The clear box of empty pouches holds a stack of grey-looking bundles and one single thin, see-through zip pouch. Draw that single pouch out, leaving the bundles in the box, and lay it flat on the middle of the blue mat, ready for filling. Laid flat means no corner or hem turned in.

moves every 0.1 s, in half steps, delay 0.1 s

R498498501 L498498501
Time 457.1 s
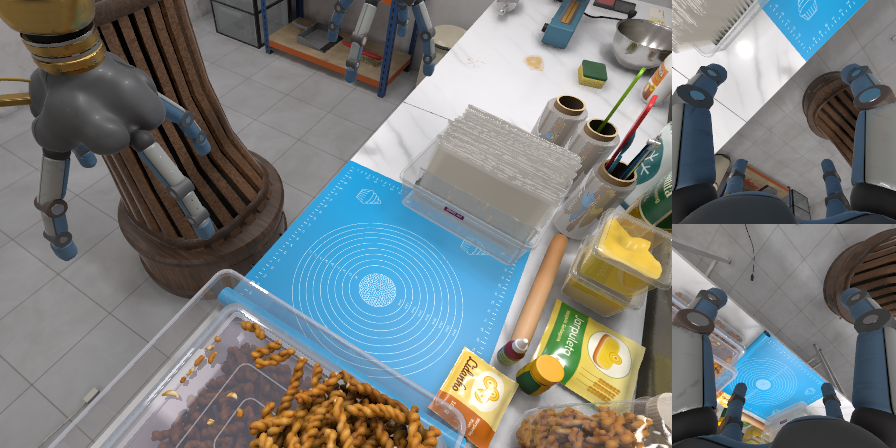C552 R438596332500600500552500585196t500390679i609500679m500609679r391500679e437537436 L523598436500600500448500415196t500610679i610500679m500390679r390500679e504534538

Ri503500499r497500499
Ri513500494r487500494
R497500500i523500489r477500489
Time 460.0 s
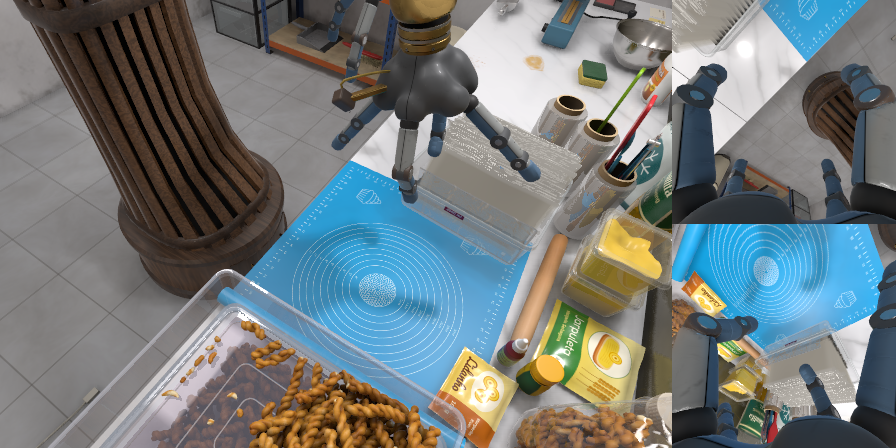C552 R538600355522597489544500590088t500440679i646500658m500547679r354500658e458516444 L523598436500600500448500415196t500610679i610500679m500390679r390500679e503534538

R570514517494496487500t500513499m500487499
R551514513496496491500t500513499m500487499
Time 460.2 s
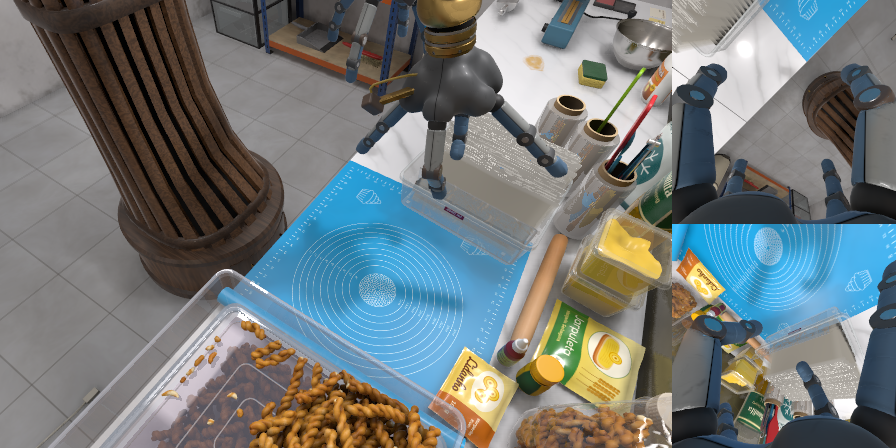C552 R550602357527595487543500590068t500450679i646500658m500538679r354500658e460514441 L523598436500600500448500415196t500610679i610500679m500390679r390500679e503534538

R525508507498498494500t500513500m500494500
Rt500511500m500495500
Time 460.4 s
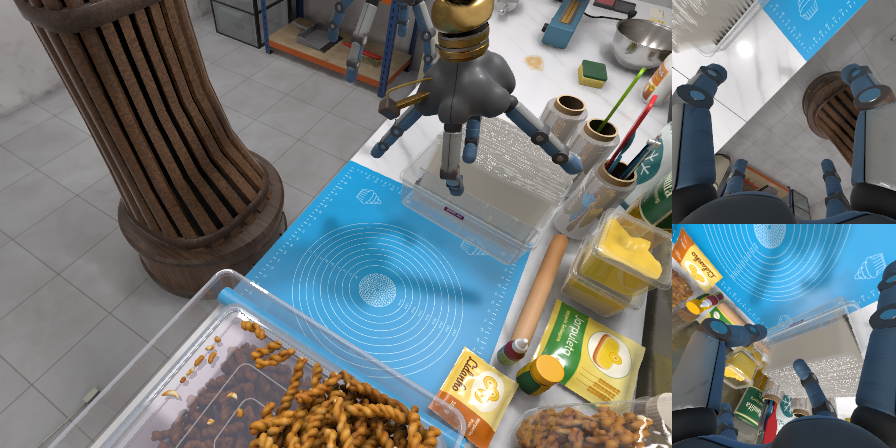C552 R554603358528595486542500591054t500458679i646500658m500531679r354500658e460513439 L523598436500600500448500415196t500610679i610500679m500390679r390500679e503534538

Rt500511500
Rt500502499m500495498
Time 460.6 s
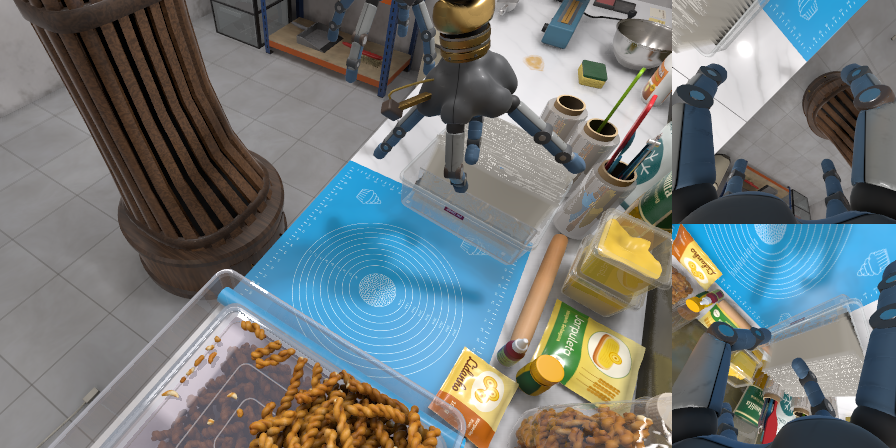C552 R554603358529595486542500591048t500463679i646500658m500530679r354500658e460513440 L523598436500600500448500415196t500610679i610500679m500390679r390500679e503534538

R496500498t500507497i497500502m500486494r503500502
Rt500503500i500500499m500500501r500500499
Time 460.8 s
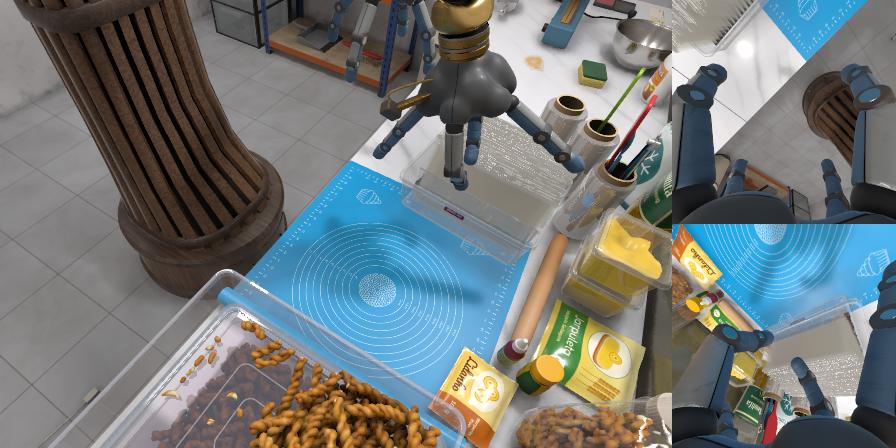C552 R554603358529595486542500591043t500466678i646500658m500528678r354500658e460514440 L523598436500600500448500415196t500610679i610500679m500390679r390500679e503534538

Rt500502501i501500499m500503502r499500499
Rt500501502m500507503
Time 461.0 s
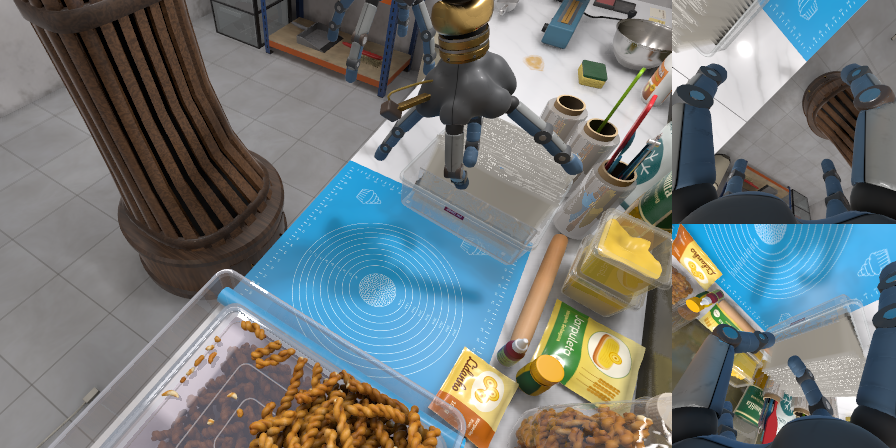C552 R554604358529595486542500591037t500469678i645500658m500525678r355500658e460514439 L523598436500600500448500415196t500610679i610500679m500390679r390500679e503534538

R497500500t500501500i501500500m500499499r499500500
R509512506t500503500m500501500
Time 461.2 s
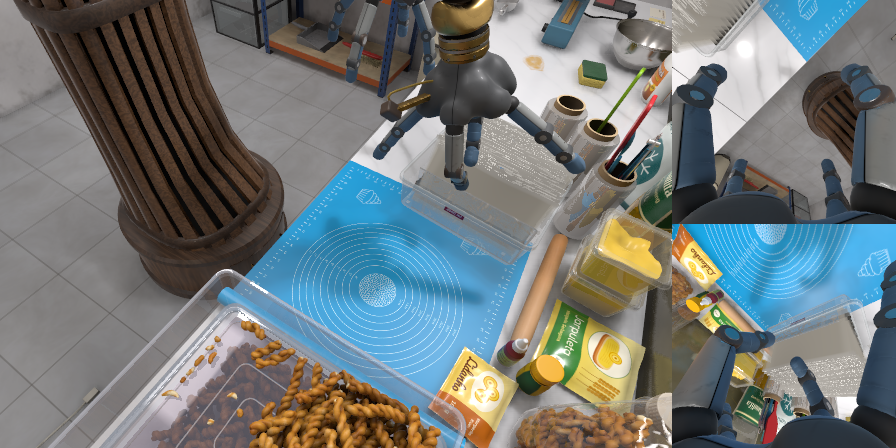C552 R554604358529595486542500591039t500469679i646500657m500528679r354500657e460514439 L523598436500600500448500415196t500610679i610500679m500390679r390500679e503534538

R518528512t500502500
R515542511
